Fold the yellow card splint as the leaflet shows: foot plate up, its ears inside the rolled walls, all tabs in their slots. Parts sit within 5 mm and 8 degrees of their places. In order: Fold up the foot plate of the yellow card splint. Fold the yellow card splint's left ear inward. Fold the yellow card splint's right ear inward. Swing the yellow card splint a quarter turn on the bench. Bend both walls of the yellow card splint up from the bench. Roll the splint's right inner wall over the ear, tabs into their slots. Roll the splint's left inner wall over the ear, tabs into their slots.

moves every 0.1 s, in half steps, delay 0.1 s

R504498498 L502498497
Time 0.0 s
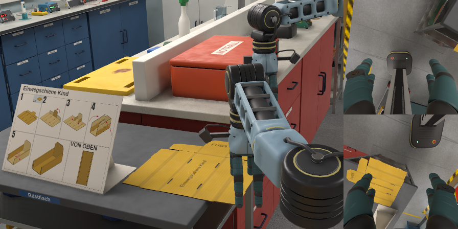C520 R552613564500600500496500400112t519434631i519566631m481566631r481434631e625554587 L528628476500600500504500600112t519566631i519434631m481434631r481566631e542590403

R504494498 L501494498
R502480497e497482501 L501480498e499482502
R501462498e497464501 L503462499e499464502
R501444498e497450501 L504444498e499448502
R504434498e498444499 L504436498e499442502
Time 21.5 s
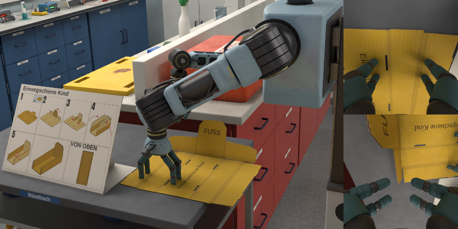C520 R490660652491599494449490415034t519475609i519525610m481525610r481475609e571611666 L477682596500600500410500543095t519556631i519446631m481445631r481554631e484601525

R471616518 Lt500500501r500501501
R484596504 Lt500499501m500501500
R487562490 Lt500498500
R484530476 Li500502501
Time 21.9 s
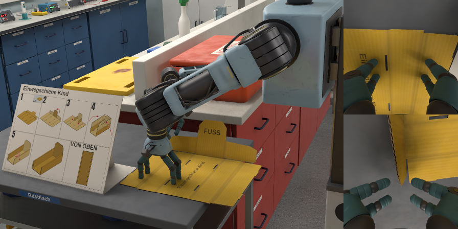C520 R483678656491600496447492415034t519475609i519525610m481525610r481475609e564613660 L477682596500600501410500543096t519557631i519445631m481445631r481554631e484602524

R477510463501496503500 Lt499497500
R472500453498492503500 Lm500501500
R472498442495482504500
R473496431492470505500 Lt500498501
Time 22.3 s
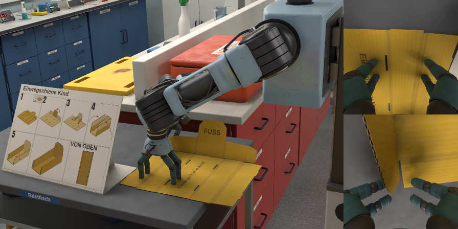C520 R480681652490599496449492415034t519475609i519525610m481525610r481475609e561614656 L477682596500600501410500543094t519555631i519446631m481445631r481554631e484602524

R482496417488454505500 Lr500501500
R493496405485442503500
R506496395482432499500 Li500502502m500502500r500502500
R522496392480426495500 Lt500498500
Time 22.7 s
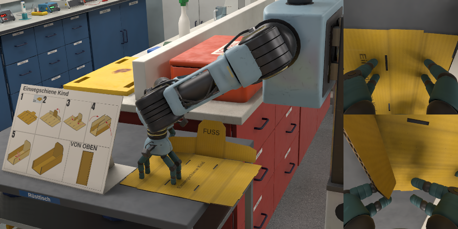C520 R477681639489599489469486406034t519475609i519525610m481525610r481475609e558614653 L477682596500600500410500543094t518555631i519445631m481445631r481554631e484601524

R539496395481424493500
R556496401484422491500
R571498412491426492500 Lt500498500m500500501
R582498423494430494500
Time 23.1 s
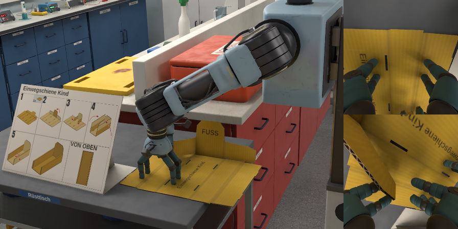C520 R482680622500597477509477403034t519475609i519525610m481525610r481475609e556615650 L477682596500600500410500543093t518554631i519445631m481446631r481554631e484601525

R588498438498444496500
R593498453498458496500 Lr500503500
R593498469499472497500 Li500503501
R591498484499480497500 Lm500499500
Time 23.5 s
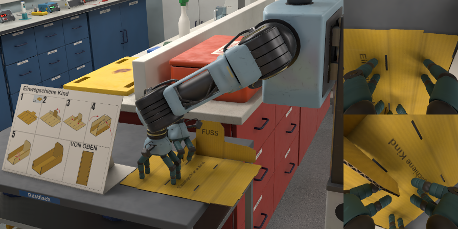C520 R496680611510597477540475412034t519475609i519525610m481525610r481475609e561618652 L477682596500600500410500543092t518554631i519445632m481446631r481554631e484601525

R584498496499484497500 Lt500499501
R579500505499486497500t500501500 Lm500499499
R557500499 Lr500503500
R527502481
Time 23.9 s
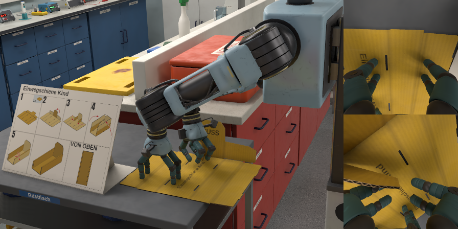C520 R511679609513597478549474417034t519475609i519525610m481525610r481475609e570619657 L477682596500600500410500543092t518554631i519446632m481446631r481554631e484601525

R497498461498502499500
R477490452500506500500 Lt500499500i500502500
R468468456500506500500t500499500
R468442467500506500500e468498479
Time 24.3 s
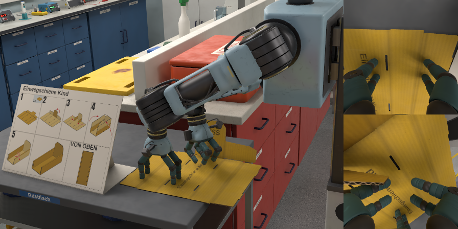C520 R513679605513597477550474417033t519476609i519525610m481525610r481475609e571620656 L478682596500600500410500543092t518554631i519446631m481445631r481555631e484601525

R471420483 Lm500500501
R476408493500504500500
R484422500 Lt500500501r500501500
R490450501
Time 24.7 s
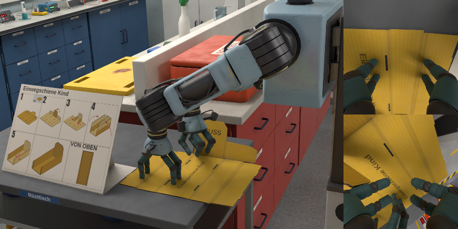C520 R508668601512597477547474416034t519475609i519525610m481525610r481475609e566619654 L478682596500600500410500543093t518554631i519446631m481445631r481555631e484601524

Li500502501
Lm500501500
R498498499
Li500502501
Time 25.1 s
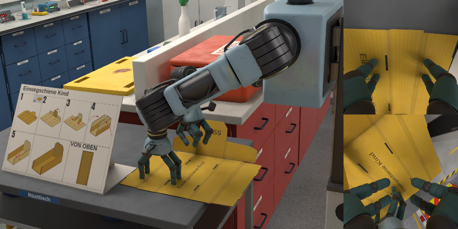C520 R507662601512597477547474416034t519475609i519525610m481525610r481475609e564617654 L478682596500600500410500543092t518554632i519446631m481445631r481556631e484601524

R503500499500496500500 Lt500500499
R514502499498478503500 Lm500501501r500500499
R528504500495452509500
R547504500489422514500 Lr500499500
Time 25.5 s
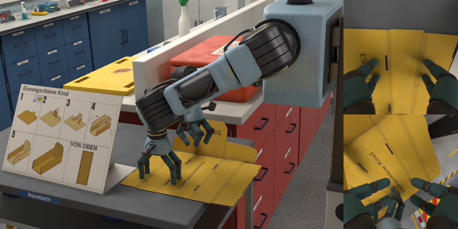C520 R508662601513597478552474419034t519475609i519525610m481525610r481475609e564617655 L477682596500600500410500543093t518554631i519446631m481445631r481556631e484601525

R563506500487398518500 Lr500499500
R573506499483384520500 Lt500501501
R576506501482378519500
R576506501479374520500 Lm500502501
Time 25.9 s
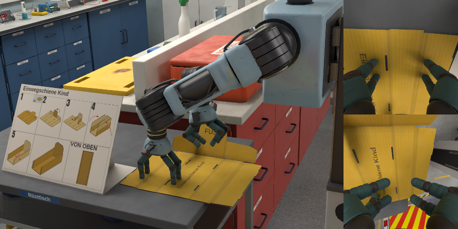C520 R518662601515596478589477461034t519475609i519525610m481525610r481475609e568615660 L477682596500600500410500543093t518554631i519446631m481445631r481555631e484601525

R576506501479374520500
R576508501479374520500
R577508499477374519500 Li500501501
R577508499475374518500
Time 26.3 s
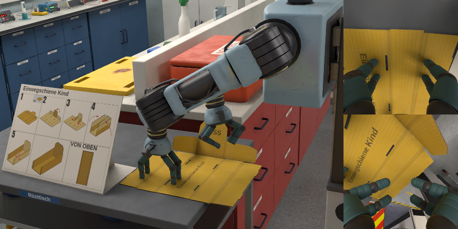C520 R531664602519596479594488531034t519475609i519525610m481525610r481475609e574612666 L478682596500600500410500543093t518554631i519446631m481445631r481555631e484601525

R577508504475378518500 Lt501501500m500502500
R579510523477396515500
R582516551481416509500
R585524580485442505500
